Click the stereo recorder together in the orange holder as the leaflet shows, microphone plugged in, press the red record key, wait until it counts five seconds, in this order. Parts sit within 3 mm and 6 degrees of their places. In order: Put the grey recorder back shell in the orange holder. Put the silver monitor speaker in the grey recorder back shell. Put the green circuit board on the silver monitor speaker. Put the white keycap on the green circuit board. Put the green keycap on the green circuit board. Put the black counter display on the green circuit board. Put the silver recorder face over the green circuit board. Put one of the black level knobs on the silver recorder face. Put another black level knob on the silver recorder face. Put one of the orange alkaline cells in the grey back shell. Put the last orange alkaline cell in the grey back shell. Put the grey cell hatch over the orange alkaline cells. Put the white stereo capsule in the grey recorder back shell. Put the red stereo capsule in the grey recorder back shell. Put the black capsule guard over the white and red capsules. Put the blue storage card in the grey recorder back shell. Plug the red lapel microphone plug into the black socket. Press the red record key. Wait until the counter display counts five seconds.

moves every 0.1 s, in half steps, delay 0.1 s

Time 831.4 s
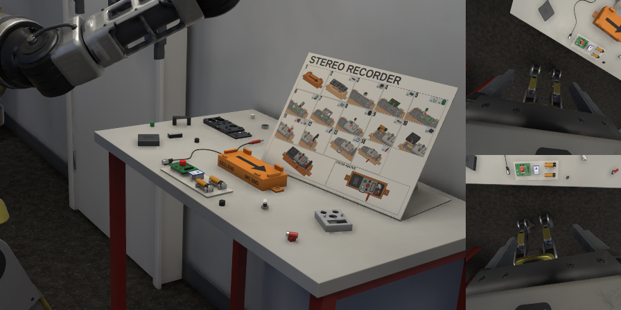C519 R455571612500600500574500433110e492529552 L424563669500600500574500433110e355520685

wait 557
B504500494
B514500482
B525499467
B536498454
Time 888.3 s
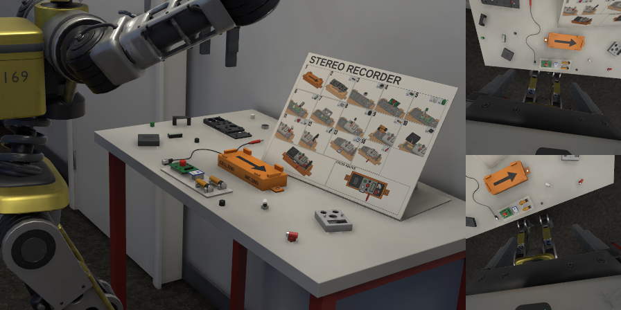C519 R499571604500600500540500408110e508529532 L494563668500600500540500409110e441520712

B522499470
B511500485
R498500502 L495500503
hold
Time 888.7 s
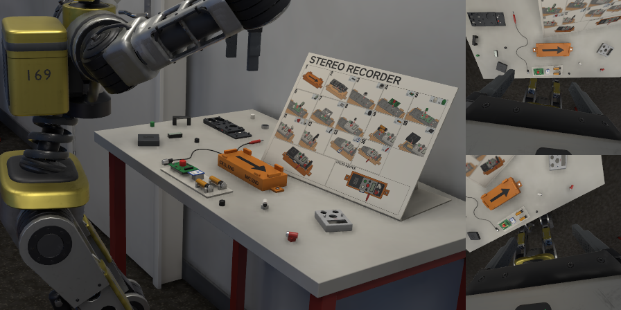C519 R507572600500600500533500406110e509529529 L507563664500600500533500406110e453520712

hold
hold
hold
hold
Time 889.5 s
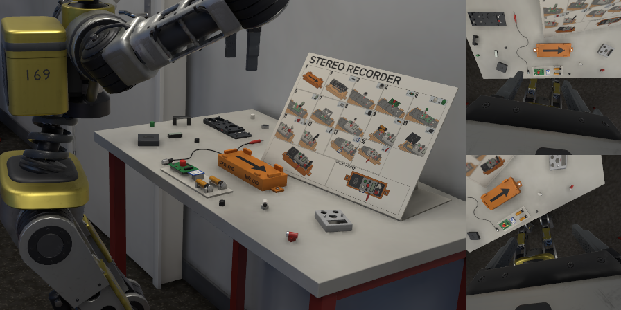C519 R506572600500600500533500406110e509529530 L506564666500600500536500407076e452521714

L497544546500470500500
L496550552500466500500
L496554554500464500500
L495554556500464500500e474522530
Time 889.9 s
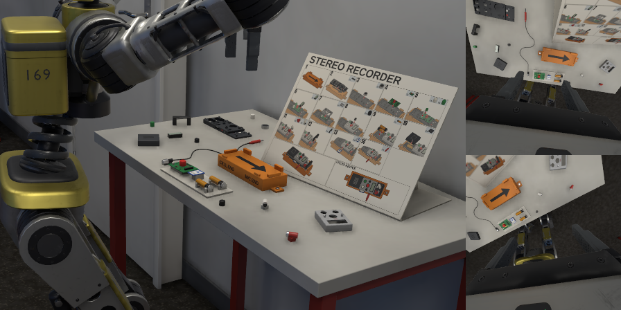C519 R506572601500600500533500406110e509529530 L505574676500600500557500418076e447526721

L497554556500464500500e474520528
L497552556500464500500e477522526
L495554556500464500500
L495554556500464500500
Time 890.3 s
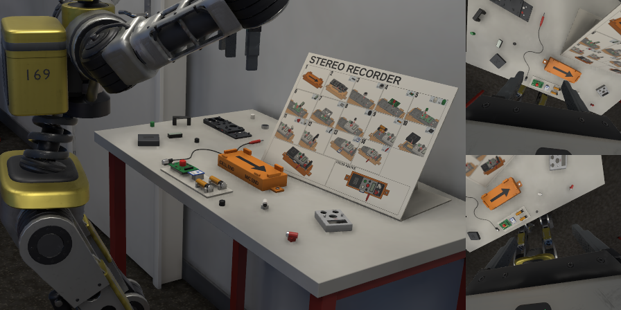C519 R506572600500600500533500406110e509529530 L504586689500600500577500436076e442531727

L497552556500464500500
L495554556502464500500
L495554556502464500500
L495552556500464500500
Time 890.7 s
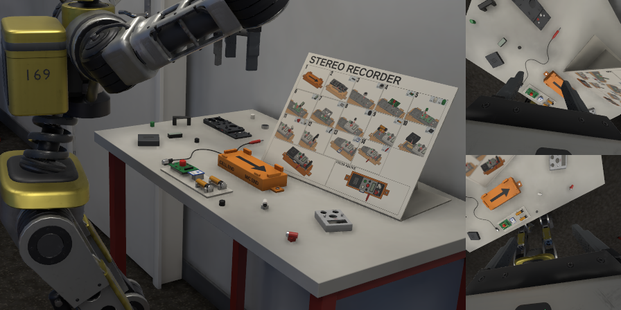C519 R506572600500600500533500406110e509529530 L503598701500600500592500460076e437538732

L497554556500464498500
L497554558500464498500e484518511
L495554556500464500500e487526512
L495552556500464500500e489538514
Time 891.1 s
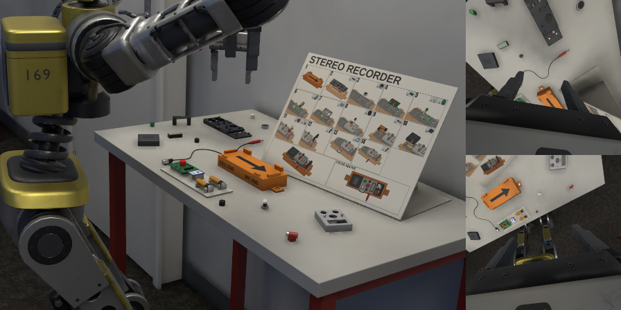C519 R506572601500600500533500406110e509529530 L502609713500600500599500484076e435542734

L497554556500464500500e489536512
L497554556502464500500
L495552556502464500500
L495552556500466500500e492536509
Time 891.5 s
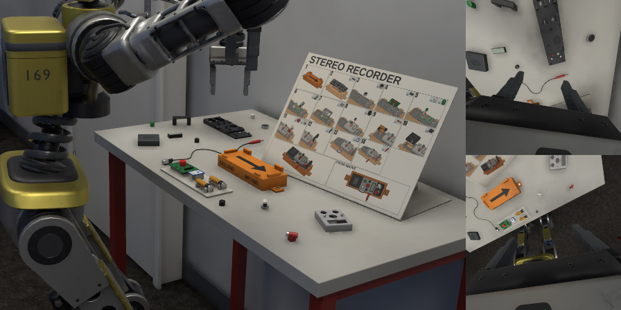C519 R506572600500600500533500406110e509529530 L501622727500600500599500515076e432550737

L495554556500466498500
L496552554500466498500
L497546548500468500500
L498540542500472500500
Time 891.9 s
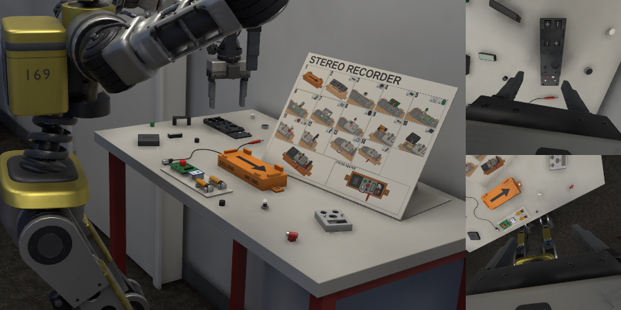C519 R506572601500600500533500406110e509529530 L501633737500600500593500537076e432556738

L499532535502478500500
L497522524502484500500
L499514514500490500500
L498508508
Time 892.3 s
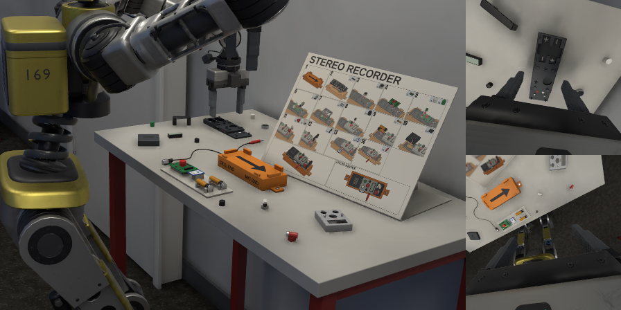C519 R506572600500600500533500406110e509529530 L500640745500600500584500554076e433559738

hold
hold
hold
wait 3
L505512495
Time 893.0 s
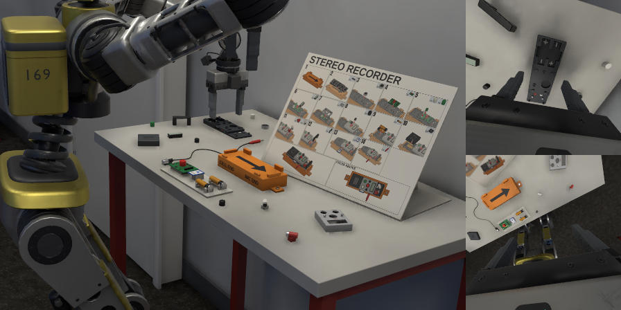C519 R506572600500600500533500406110e509529530 L500641746500600500584500555076e433559738

L508526489
L506534491
L503532494500500498500
L502526498
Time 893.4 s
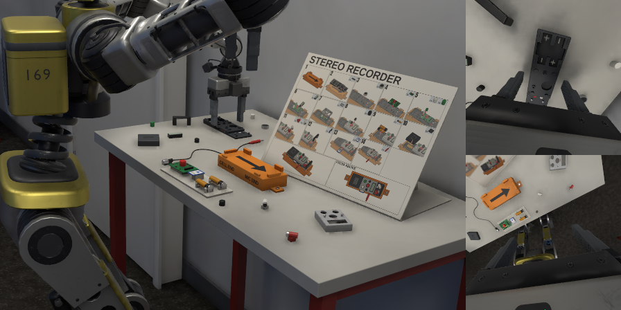C519 R506572600500600500533500406110e509529530 L501646744500600500584500555076e436561738

L500516500
L500508500
hold
hold
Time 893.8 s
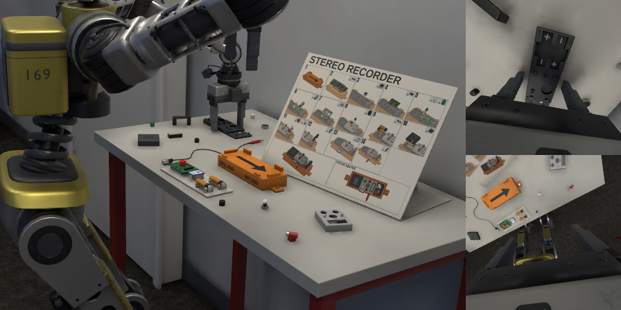C519 R506572600500600500533500406110e509529530 L501650744500600500584500555076e437563737

L500498500500500500470
hold
L500500500
hold
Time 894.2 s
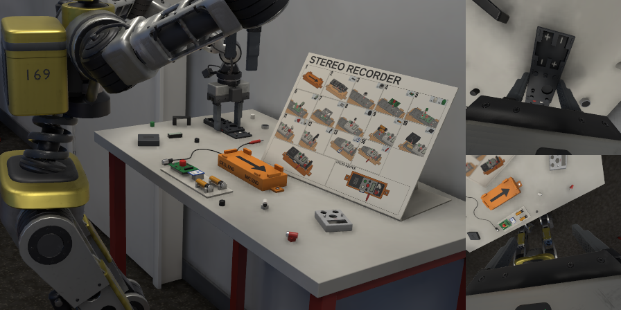C519 R506572600500600500533500406110e509529530 L501649744501600500584500555055e437563737

L500498500
L500488500
L500476498
L500458490
L503448476
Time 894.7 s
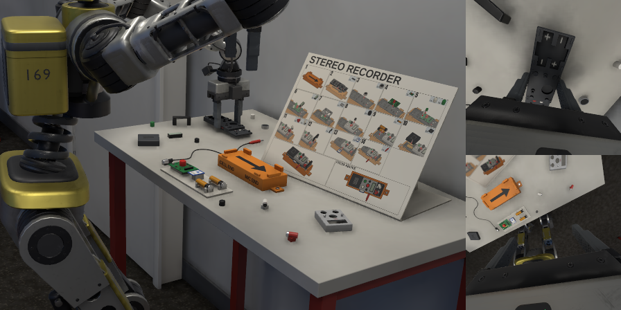C519 R506572601500600500533500406110e509529530 L501646744500600500584500555055e435561738

L505456442e500472498
L507470410
L508480396
L509488394
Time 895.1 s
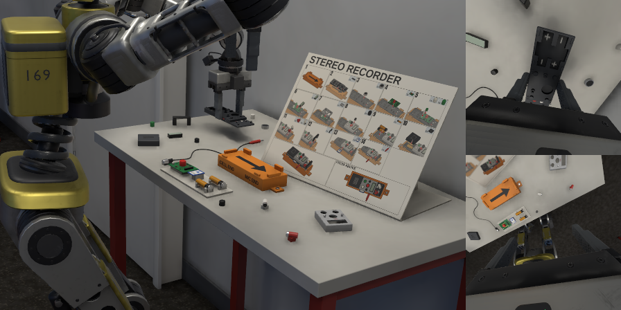C519 R506572600500600500533500406110e509529530 L502637729501600500584499555055e436556737

L509492392
L511492390500500500500
L509496392e552482475
L509498392
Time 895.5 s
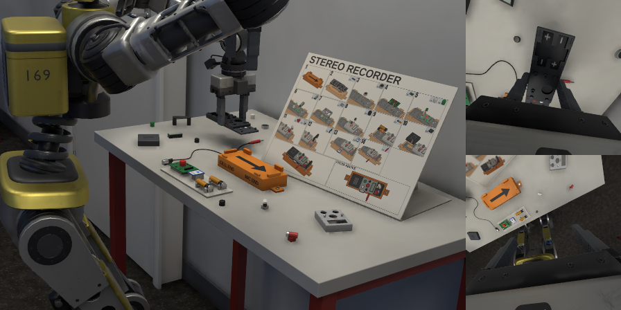C519 R506572601500600500533500406110e509529530 L504635708501600500584499555055e442554735

L509498392
L509500392
L509502392
L509502392
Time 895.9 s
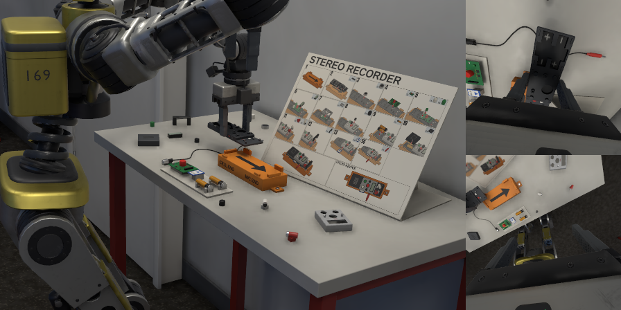C519 R506572601500600500533500406110e509529530 L506635684500600501584499555055e456552727

L510502396
L509502404e559498440
L506502418e547496446
L506500436
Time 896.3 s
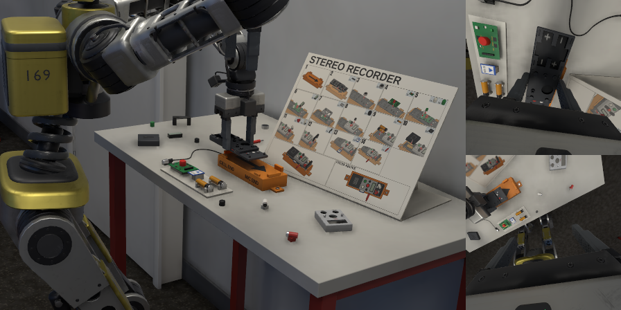C519 R506571601500600500533500406110e509529530 L508636659500600501584500555055e472551712

L505500456
L503500472
L501500486
hold
